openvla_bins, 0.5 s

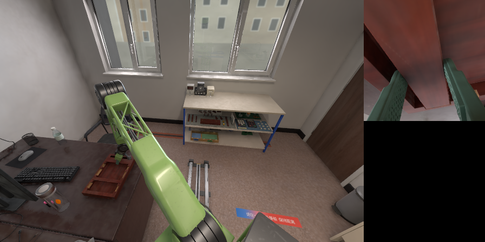R -534 341 1154, -41 71 57, -13 57 -81, 47. Base. Camera 979, 0 -81 -58

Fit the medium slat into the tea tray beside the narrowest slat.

128 109 110 128 131 130 152 128 128 128
